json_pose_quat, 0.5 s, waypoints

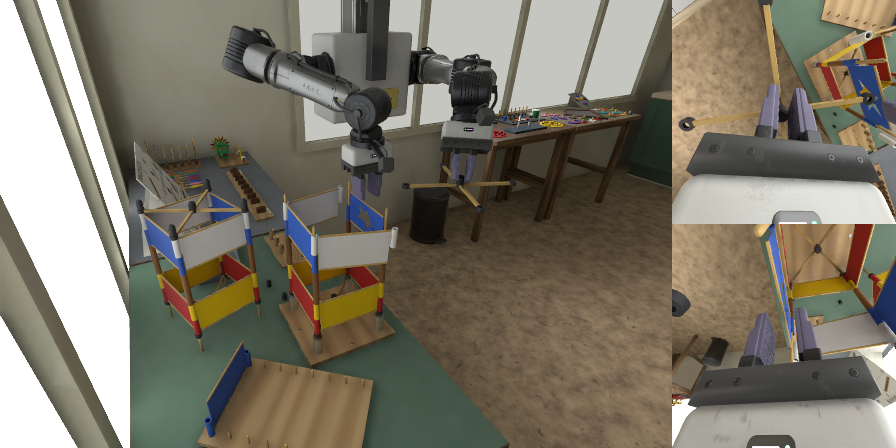R 598 -303 346, -1 2 -100, 3 -100 -2, 26. L 705 -143 391, 37 -29 -88, -62 -79 1, 14. Camera 1247 -675 676, -80 37 -48, 42 91 -1
{"right": {"position": [0.598, -0.303, 0.346], "rotation": [0.009, -1.000, -0.016, 0.003], "gripper": 0.026}, "left": {"position": [0.705, -0.143, 0.391], "rotation": [0.082, 0.918, -0.316, 0.227], "gripper": 0.014}}

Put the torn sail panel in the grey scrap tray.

{"right": {"position": [0.598, -0.303, 0.297], "rotation": [0.000, -1.000, -0.018, -0.001]}, "left": {"position": [0.706, -0.143, 0.391], "gripper": 0.000}}
